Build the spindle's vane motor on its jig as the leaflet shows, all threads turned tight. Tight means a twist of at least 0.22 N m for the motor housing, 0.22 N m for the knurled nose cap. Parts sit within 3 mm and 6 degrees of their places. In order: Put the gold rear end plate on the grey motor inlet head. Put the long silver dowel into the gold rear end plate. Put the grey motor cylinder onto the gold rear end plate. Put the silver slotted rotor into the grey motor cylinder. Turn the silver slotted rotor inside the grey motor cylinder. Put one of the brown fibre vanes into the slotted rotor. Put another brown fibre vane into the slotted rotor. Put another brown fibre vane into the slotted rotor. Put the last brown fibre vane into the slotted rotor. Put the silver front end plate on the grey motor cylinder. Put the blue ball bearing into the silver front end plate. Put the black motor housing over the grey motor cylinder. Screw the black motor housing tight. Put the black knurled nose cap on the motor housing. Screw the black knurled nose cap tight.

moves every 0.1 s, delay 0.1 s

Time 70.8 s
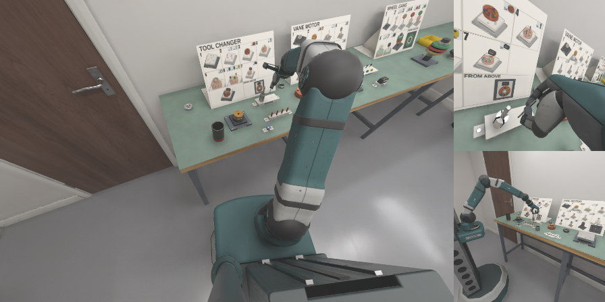C558 R557624429481598509541499591000t518537606i520551608m507544565e547539316

R459484465499493500500
R457488464499492500500
R456492464499492500500
R456496464499492500500
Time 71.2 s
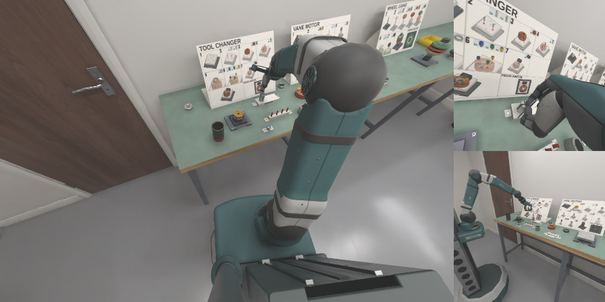C558 R542619416481598507532500595000t518537606i520551608m507544565e542533305

R456500464500492500500
R457506465500491500500
R461514468499492500500
R473520480499495500500
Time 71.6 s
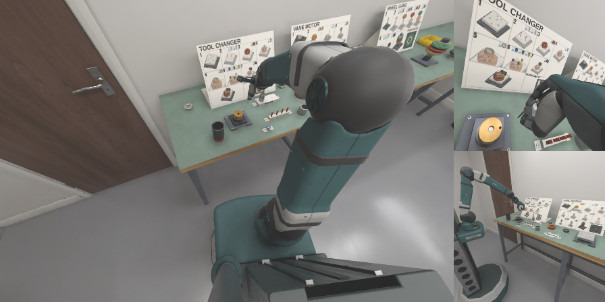C558 R524621400480598504519499598000t518537606i520551608m507544565e538528291

R487521492499498501500
R495514498
hold
hold
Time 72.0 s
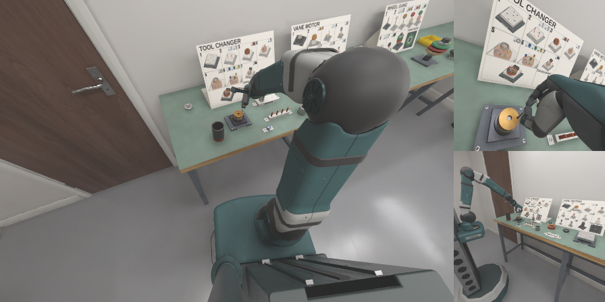C558 R520626398479598503517500599000t518537606i520551608m507544565e537529292

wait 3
R500500500
hold
hold
R500501500503497498500
R500502500505495497500
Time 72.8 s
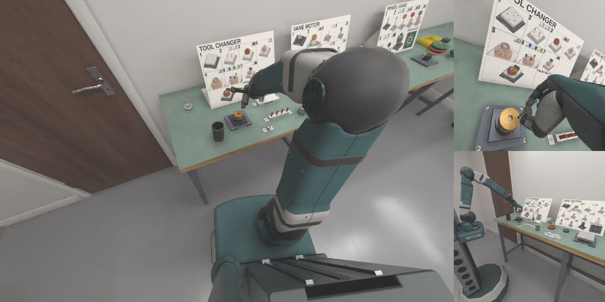C558 R520627398480598504515499599000t518537606i520551608m507544565e537528293

R500502499506495496500
R499502499506495497500
R499501499504497498500
R500500500502499499500
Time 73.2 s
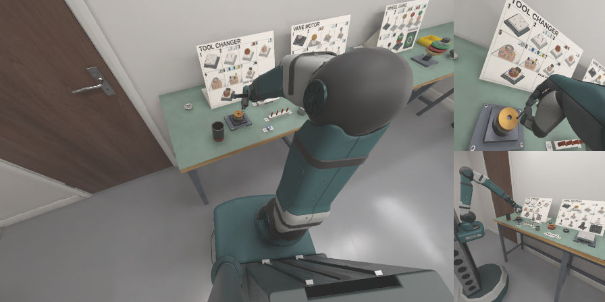C558 R520627398484598511509491599000t518537606i520551608m507544565e537528292

hold
hold
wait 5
R499502499
R499504499
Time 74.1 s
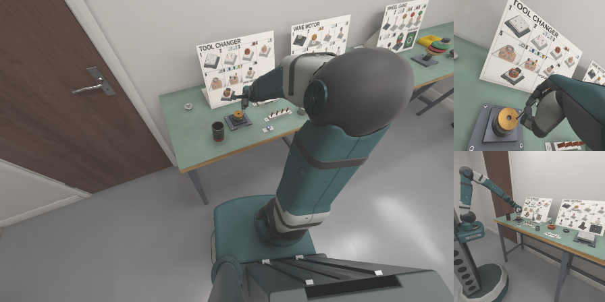C558 R520628398484598511509490599000t518537606i520551608m507544565e537528292

R500505500
R500504500
R500504500
R500504500
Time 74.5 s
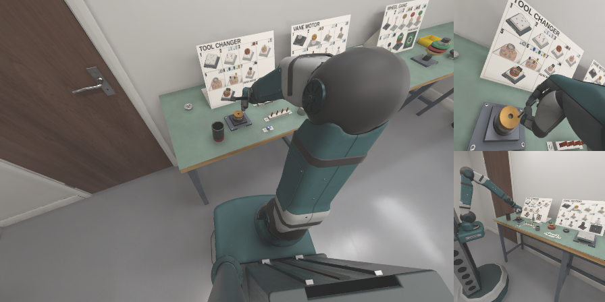C558 R520629398484598511509490599000t518537606i520551608m507544565e537529293

R500503500
hold
hold
R500502500
R500504501t501504498i500496498m500501500
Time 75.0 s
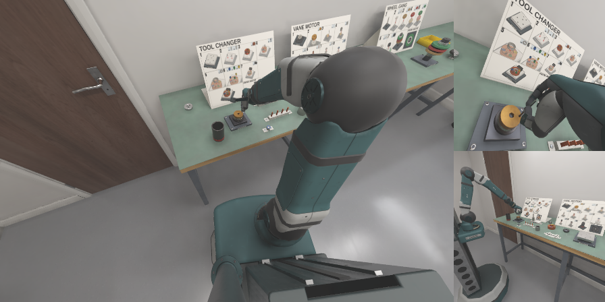C558 R520630398484598511509490599000t518537606i520551608m507544565e537529293

R500506501
R500506500
R500507500
R500506500
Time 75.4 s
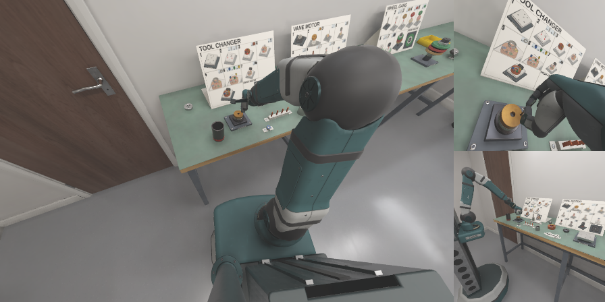C558 R520633398484598511509490599000t518537606i519551608m507544564e537529295

R500504500
hold
hold
hold
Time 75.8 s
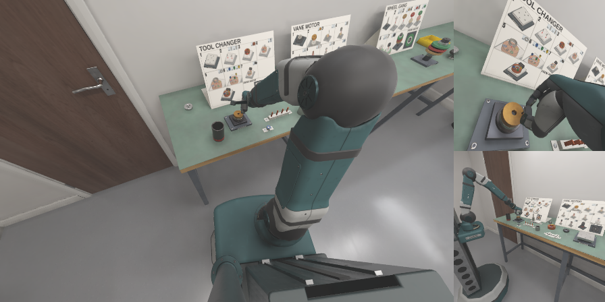C558 R520634398484598511509490599000t518537606i519551608m507544564e537529296

Rt500502499i500498499
Rt500500501i500499500
Rt500498500i500502500
Rt500495501i499504500
Rt499490499i498514499m500500502
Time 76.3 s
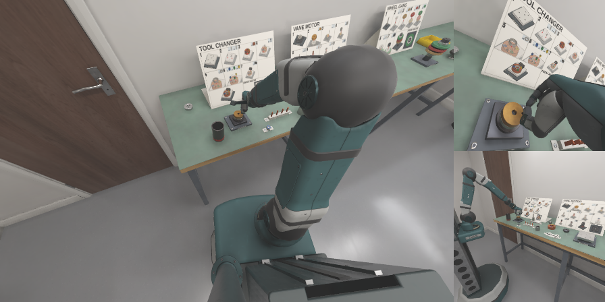C558 R520634398484598511509490599000t518535606i519554608m507545565e537529296

Rt499490501i498514500m500501504
Rt500496500i499509500m500499507
Rm500499507
hold
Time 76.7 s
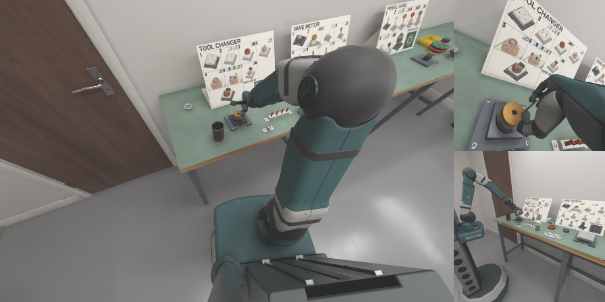C558 R520634398484598511509490599013t517527607i517566608m507544570e537529296

hold
R500494500t499491501i499509500
R500483500m500500501
R500473500
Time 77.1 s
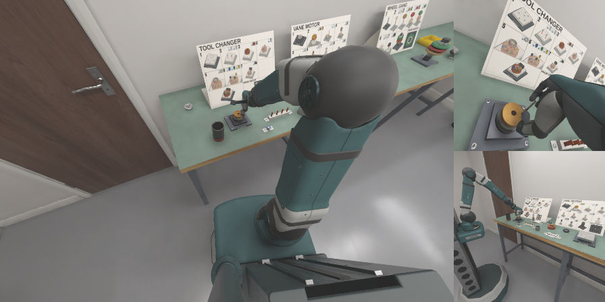C558 R520631398484598511509490599023t517521607i517573608m507544574e537529294

R500470500t500498499
R500477500t500499499
R500489500
Rt499500500
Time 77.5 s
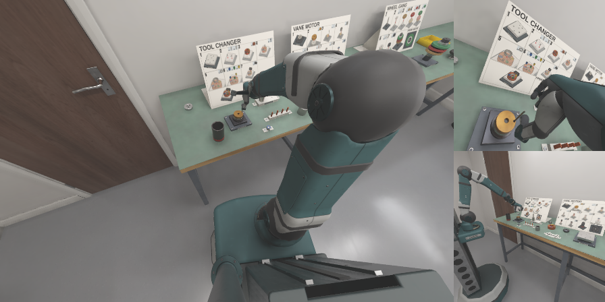C558 R520622398484598511509490599026t517518607i516575608m507544574e538527289

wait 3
Rt501499501i500501502
Rt501495508i498507510
Rt501485515i498518515
Rt499476515i499523513
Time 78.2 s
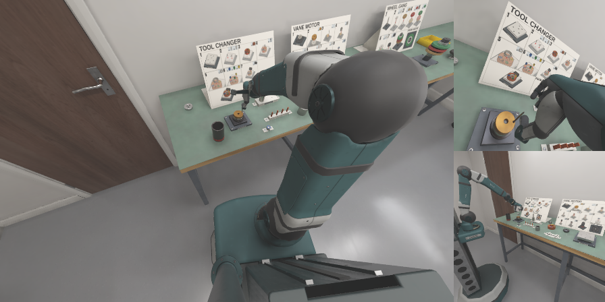C558 R520622398484598511509490599029t517517609i516578612m507544574e538527289

Rt498477508i501517506
Rt500485501i501508500
Rt499493499i501504499
hold
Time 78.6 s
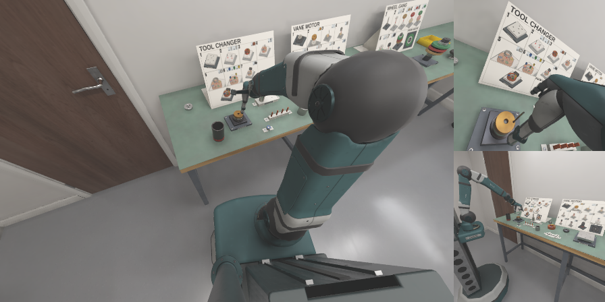C558 R520622398484598511509490599068t516490624i515603625m507544574e538527289

hold
R503498500500501501500t500501500i500499500
R520488503500509504500t500513501i500489501
R540478506500518508500t500516501i500487501
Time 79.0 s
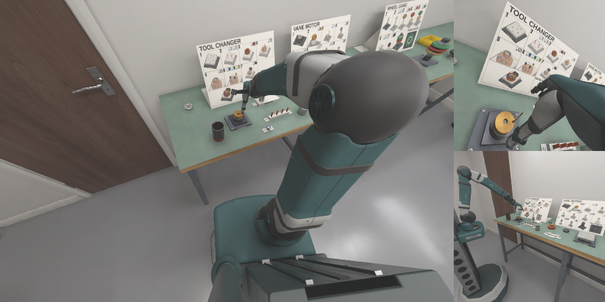C558 R523620398482598512514490599065t515492624i515601625m507544574e539527287

R555480507501524511500t500514501i500487501
R561489507503527512500t500504501i500494501m500500499
R564497508504527513500t500503500i500496500m499500500
R566501507505527513500t500504500i500498500
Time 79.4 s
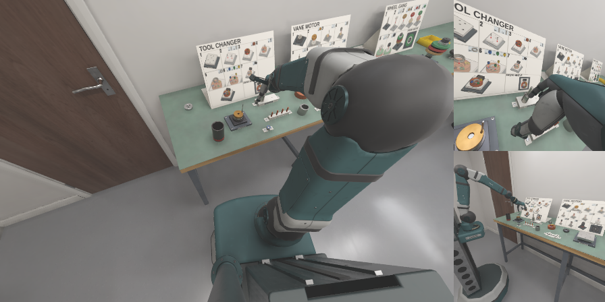C558 R542614401473594522545492589047t515504625i515589626m507544574e541527285

R567504507507527512500t500508500i500495500m500500497
R567507506508526512500t499500500i499500500m500500501
R566511506509524511500i500501500m500500501
R565514506510523510500
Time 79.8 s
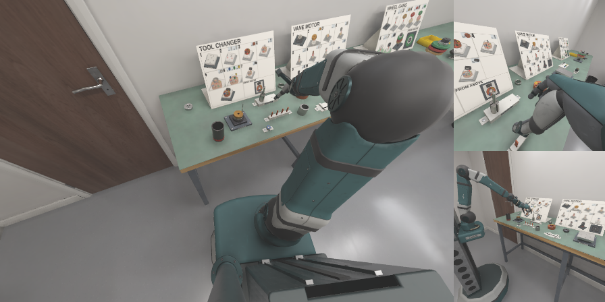C558 R571616405468584544578497562042t515508625i515587626m506544574e546528291

R564517506511521508500
R563520505511520507500
R560527505511518507500
R553533504510515506500
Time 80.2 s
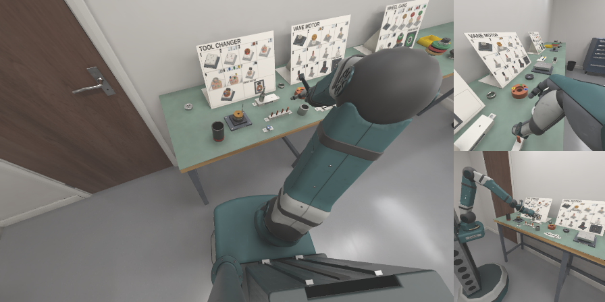C558 R595624409474572564593499538044t515506625i515587626m506544574e554533301

R537532502507510503500
R521526500503505501500
R509515499501502500500
hold
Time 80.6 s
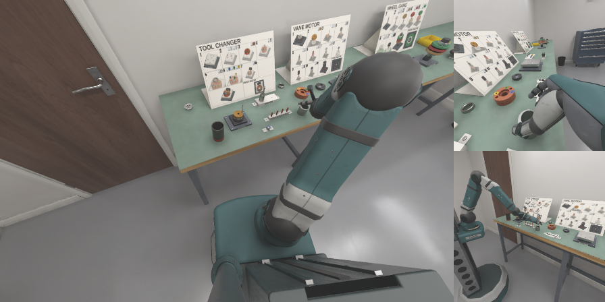C558 R605634410478567571596500529044t515506625i515587626m506544574e560537308

hold
hold
hold
R500508499
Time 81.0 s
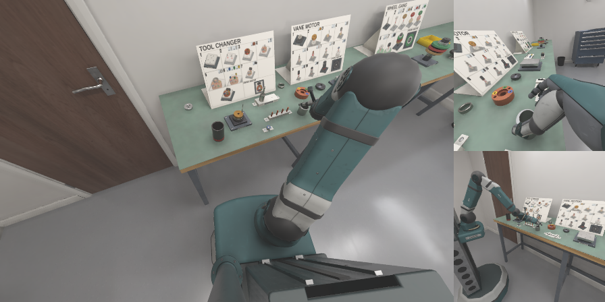C558 R606635410479567571596500529044t515506625i515587626m506544574e561538309

R499516499
R500521499
R500520500
R500512500
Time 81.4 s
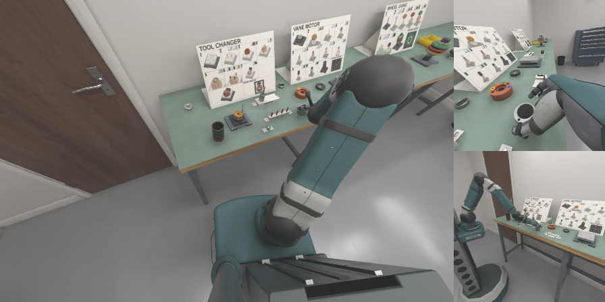C558 R606642409479567571596500529044t515506625i515587626m506544574e563541313

R500504500
hold
Rt501503500i500497500
hold
Rt500503500i499496500
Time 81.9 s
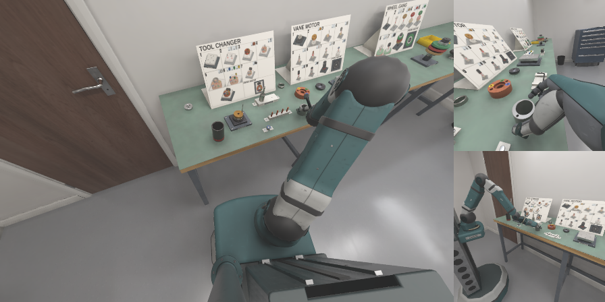C558 R606643409479567571596500529041t515508625i515585626m506544574e564542314

Rt500503500i500496500
Ri500496500
Rt500502500i500496500
Rt500503500i500495500
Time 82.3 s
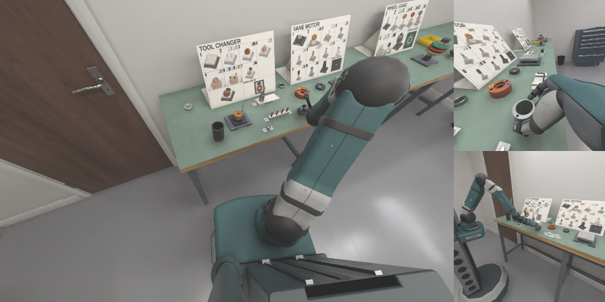C558 R606643409479567571596500529036t515511625i515580626m506544574e564541314

Ri500495500
Rt500503500i500495500
Rt500498500i500494500
R500500500i500494500
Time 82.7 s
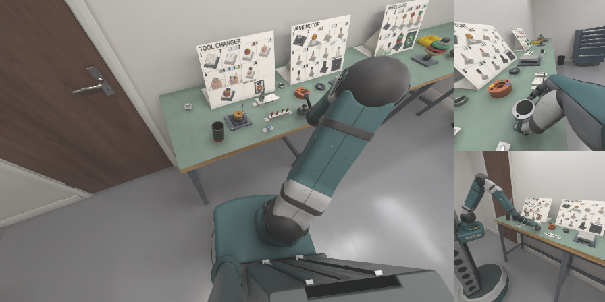C558 R606643409479567571596500529032t515512625i515574626m506544574e564541314

Ri500494500
Rt500502499i500497499
Rt500508499i500493498m500500499
Rt501512499i501489497m500500497
Rt501512499i502488497
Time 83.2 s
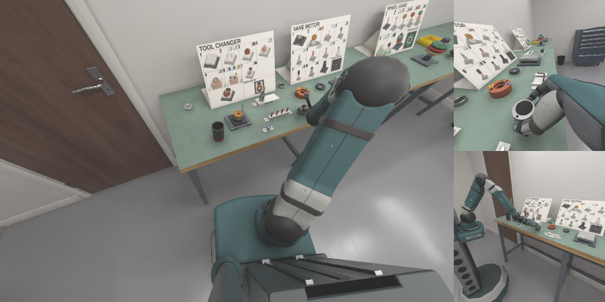C558 R606643409479567571596500529030t515512624i515570625m506544572e564541314

Rt501513499i502487498m500500497
Rm500500497
Rm500500497
Ri501488497m500500497
hold
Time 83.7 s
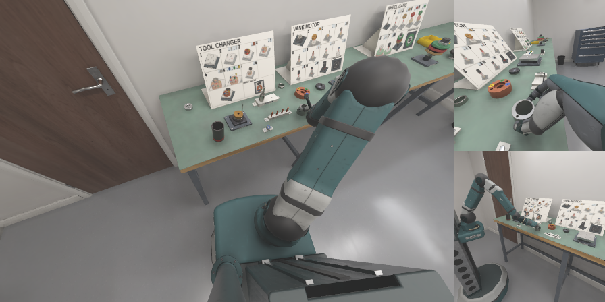C558 R606643409479567571596500529030t515512624i516570626m506544568e564542314

R500499500499499499500m500500497
R500498502490494496500
R500497504481489493500m500500497
R500497505478485491500
R500497504478482489500
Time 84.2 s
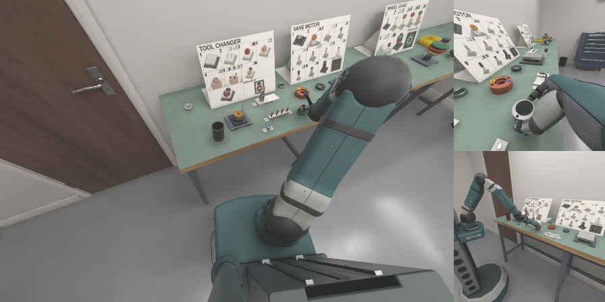C558 R606643410477577559593500536030t516512624i515570625m506544565e563541313

R499497504480480488500t500513499m500501499
R498498504482479488500
R498498505484478487500
R498498504486477487500
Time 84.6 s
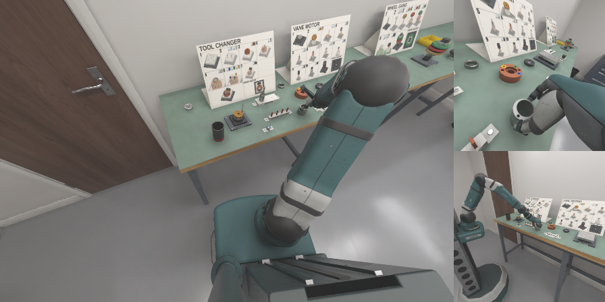C558 R606643410480595524577500564030t516512624i515570625m506545563e563542314

R497499504488476486500
R496499503489475485500
R496499503491475485500
R496500502493476485500
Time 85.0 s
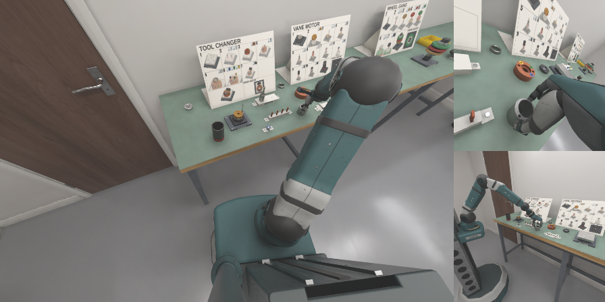C558 R605643411494600504554500584030t516512624i515570625m506545563e563543316

R496500501494476484500
R495500501495475483500
R495500500497476482500
R495501499498476481500
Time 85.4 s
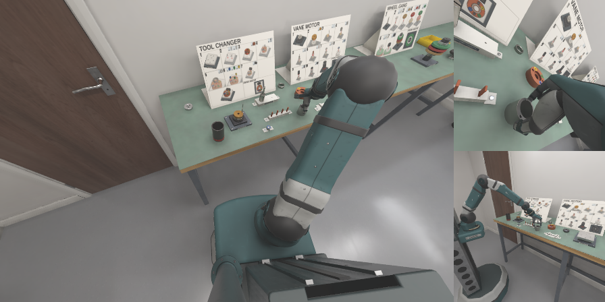C558 R604643411521598497516500599030t516512624i515570625m506545563e561542316

R496501499500477480500t499511499i501490498
R496501499501480481500t499507500i501494499
R497501499501487488500t500502500i500498500
R499500499500495495500t500499500i500501500
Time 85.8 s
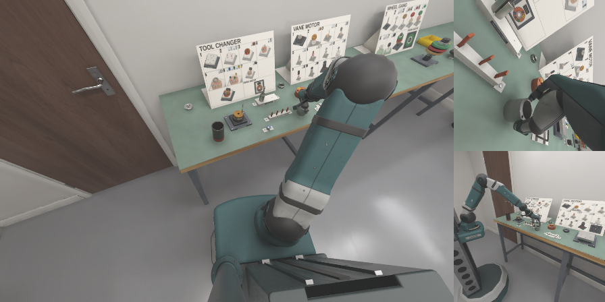C558 R604643411544590506488500599030t515512625i515570625m506545563e560541315

R500500500t500497500i500503500
Rt500495500i500505500
Rt500489500i500518500m500499505
Rt500493500i500515500m500498507
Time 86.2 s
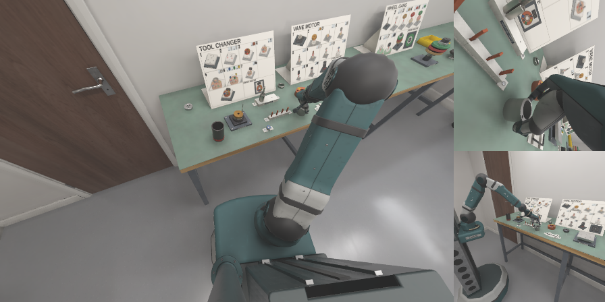C558 R604643411547588508484500599037t515508625i515575626m506545563e559541315

Rt500500499i500509499m500499507
R500500500500502502500t500503500m500500506
R502499501500512512500
R505498501499524522500m500500503
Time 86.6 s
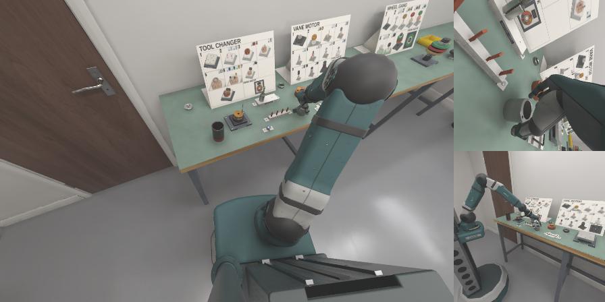C558 R604643411545589506487500599045t515505624i515588625m506543572e560541315

R507498502501531527500
R506499501504533526500
R506500499507534524500
R505500497509535523500
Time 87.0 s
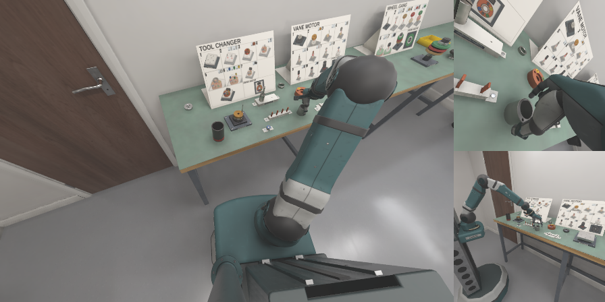C558 R605643411510599498531499595045t515505625i515588625m506543574e562543317

R505500496512535522500
R504501495515534520500
R504501495519533519500
R503502494522531518500
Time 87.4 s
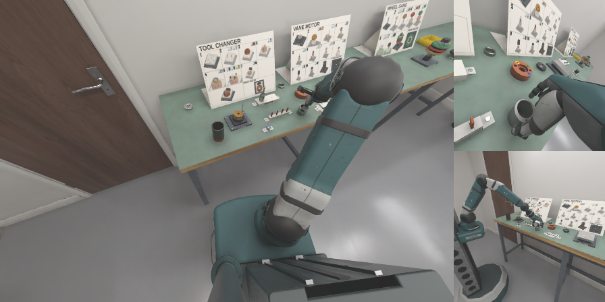C558 R605643411484598515569500573045t515505625i515588625m506543574e563542315

R502503493526529517500
R501503493529525515500
R500503494525518511500
R500503496518511507500
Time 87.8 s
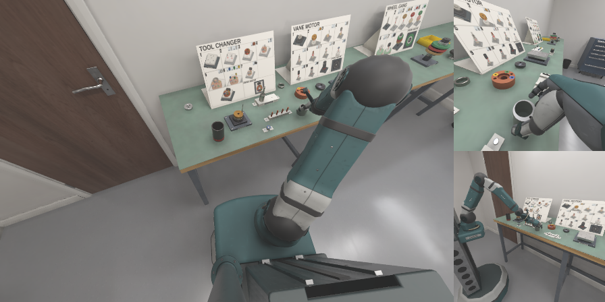C558 R606643410477579557592500538045t515505625i515588625m506543574e563540313

R500502498509505503500
R500501500503502501500
hold
R500500500500500500500
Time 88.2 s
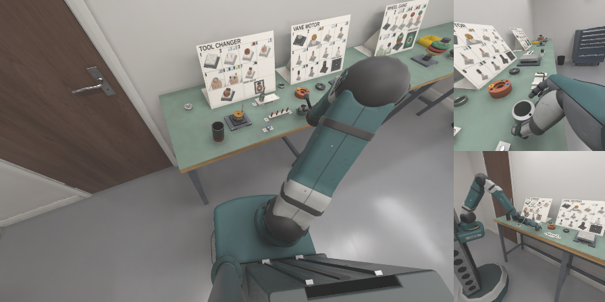C558 R606643409479567571596500529045t515505625i515588625m506543574e564541314

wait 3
R499500500
R498500499t500503499i500494500
hold
Rt500504500i500494500
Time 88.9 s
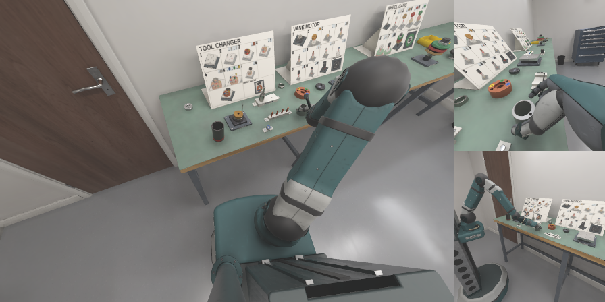C558 R605643409479567571596500529041t515507624i515584625m506543574e564541313

Rt500505500i500494500
Rt500505500i500495500
Rt500504500i500495500
Rt500499500i500495500
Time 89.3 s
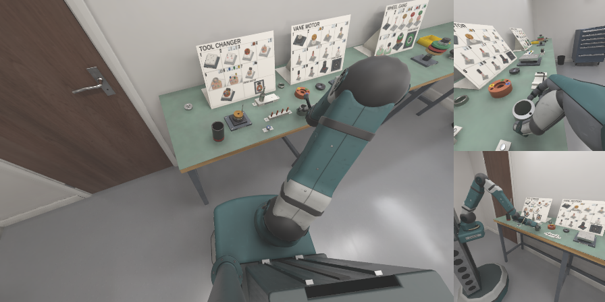C558 R605643409478567571596500529033t515512624i515578625m506543574e564541313

Ri500496500
Ri500496500
Ri500496500
Ri500496500
Rt500503500i500499500
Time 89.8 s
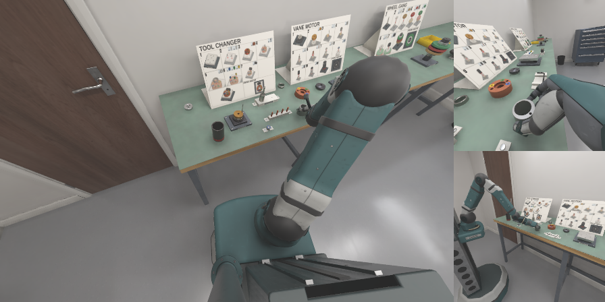C558 R605643409478567571596500529032t515511624i515572625m506543574e564541313

Rt500508500i501495499m500501499
Rt500512499i501491498m500500497
Rt500513499i501489498m500500497
Rt500513499i501488498m500500497
Rm500500497
Rm500500497
Rm500500497
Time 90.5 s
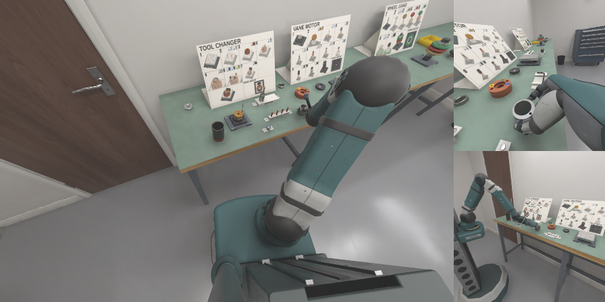C558 R605643409478567571596500529029t515513624i515571625m506543569e564541313

R500500501498499499500
R499498502490494496500m500500497
R500497504481488493500
R500497505478484490500m500500497
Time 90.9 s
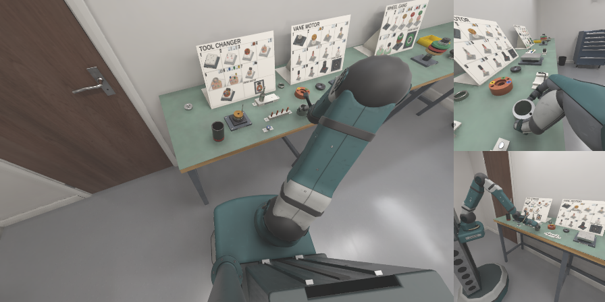C558 R605643410477577559593500537029t515514624i515571625m506543565e563540312

R500497505478482489500
R499498504480480488500
R499498504482479488500m500501499
R498498504484478487500
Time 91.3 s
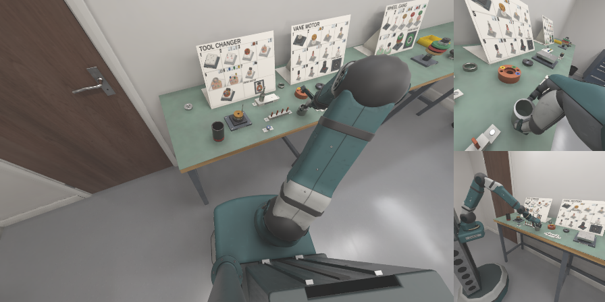C558 R605643410478593531581499558029t516514625i515571625m506544564e563541313

R498498505486477487500
R497499504488476486500
R496499504490476485500
R496499503491475485500
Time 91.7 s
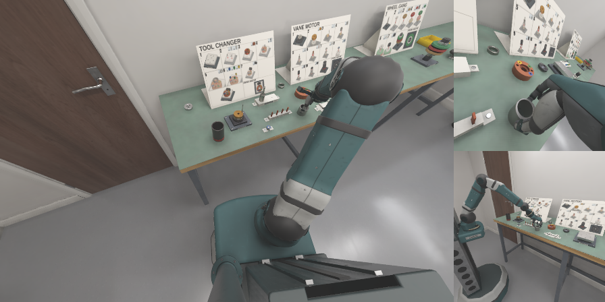C558 R605643411494600505554499584029t515514624i515571625m506544563e563542316

R496500502492475484500
R496500501494475484500
R495500501495476483500
R495500500497476482500
